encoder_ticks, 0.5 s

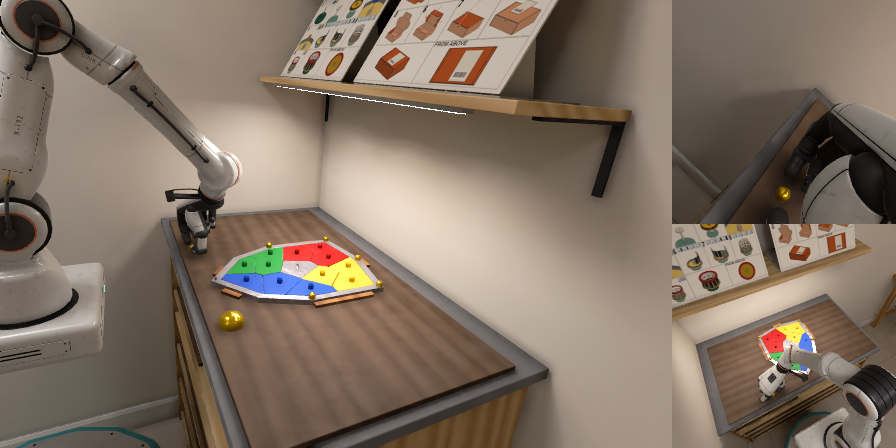R joints -8 7 129 30 68 -144, 403 191 13, -1 4 -100, -20 98 4, 22, tips 24 36 155, 24 96 156, 9 62 106, -14 57 94, -30 56 85. Torso joints 462. Base. Camera 254 -886 482, 46 83 -33, 89 -45 9
1960,2130,3518,2388,2821,404,22,24,36,155,24,96,156,9,62,106,-14,57,94,-30,56,85,462,0,0,2048

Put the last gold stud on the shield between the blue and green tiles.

1958,2107,3510,2368,2845,424,16,24,40,155,24,94,156,8,62,105,-14,57,94,-30,56,85,462,0,0,2048
